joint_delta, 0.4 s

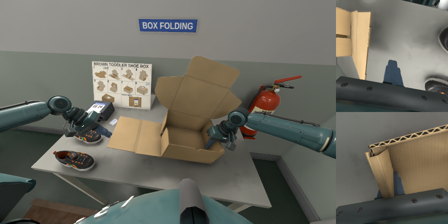R joints 74 43 -93 96 90 -65 41, 453 -138 33, -5 30 -95, -15 94 31, 9. L joints 59 83 -74 104 117 -61 18, 402 331 102, 11 -56 -82, -14 81 -57, 0. Torso joints 416. Base. Head 9 41. Camera 112 12 532, 74 11 -66, 15 -99 0

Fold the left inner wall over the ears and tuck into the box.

R500501501500502500497498 L488469500518495538530500
